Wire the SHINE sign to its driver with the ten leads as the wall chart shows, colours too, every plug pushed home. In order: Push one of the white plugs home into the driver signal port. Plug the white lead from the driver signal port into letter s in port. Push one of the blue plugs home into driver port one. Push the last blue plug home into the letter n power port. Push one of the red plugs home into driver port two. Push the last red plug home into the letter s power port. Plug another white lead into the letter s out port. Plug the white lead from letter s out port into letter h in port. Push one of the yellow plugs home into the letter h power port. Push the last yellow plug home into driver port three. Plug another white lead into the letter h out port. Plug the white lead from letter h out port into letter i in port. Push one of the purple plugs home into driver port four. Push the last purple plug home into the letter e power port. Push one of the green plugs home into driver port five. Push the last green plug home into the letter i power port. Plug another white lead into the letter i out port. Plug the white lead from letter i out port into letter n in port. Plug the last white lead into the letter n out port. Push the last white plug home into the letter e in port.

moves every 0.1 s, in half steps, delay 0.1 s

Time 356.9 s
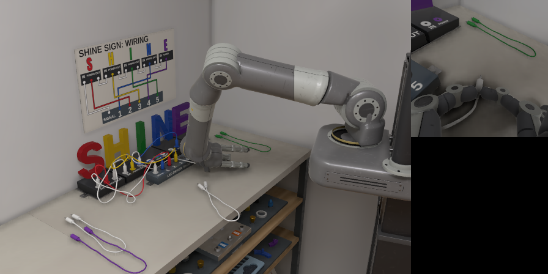C523 R511694649527556578596481480004t500484660i530626655m500511662r470623658e514571546

R489412499499504499500
R480392496497512497500
R466386496493522498500
R456390494487532501500e547426566
R447402492484538506500e540450574
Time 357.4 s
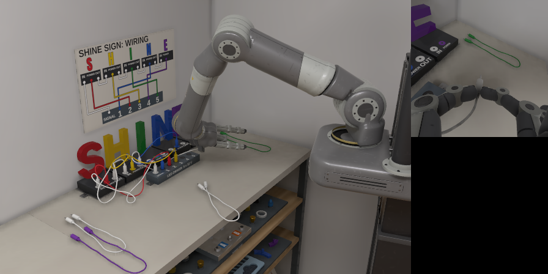C523 R505668648536559572593480470004t500484660i530626655m500511662r470623658e524548555

R441414492481540512500e537470582
R444434492481538518500e542482597
R453452496482530522500e548488606
R460466498482526525500e552494604
R459468497482524525500e551502597
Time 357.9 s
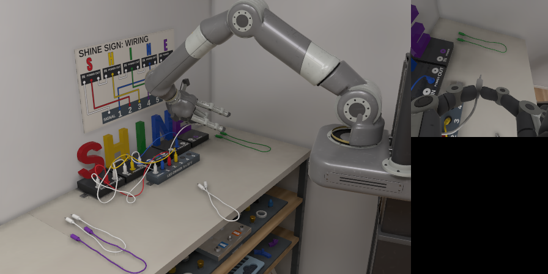C523 R491650645546576547582485444004t500484660i530626655m500511662r470623658e536543580

R456472497482526527500e551512594
R452478495477528537500e558514590
R451482496472528544500e565512587
R446486495468528551500e571514584
R438498494462530562500e584514583
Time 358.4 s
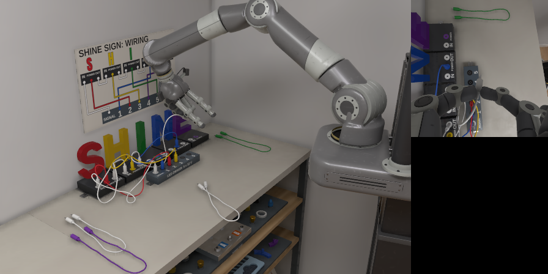C523 R478643643525595519569496427004t500484660i530626655m500511662r470623658e552546604

R432514494459532570500e594522585
R432530497457532574500e599538588
R434548498457528572500
R435568500462524565500
R438588503469520550500
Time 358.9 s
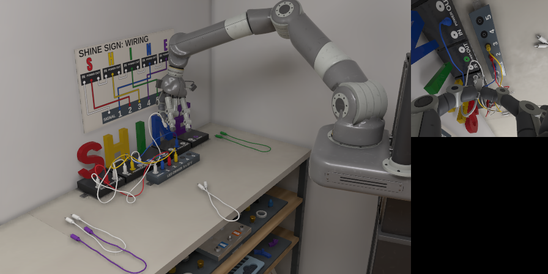C523 R459651641465592483546501411004t500484660i530626655m500511662r470623658e574559626

R447602505483510529500e513636553
R459604505e497636535
R474586504e491600517
R487558504e498566507
R496528501
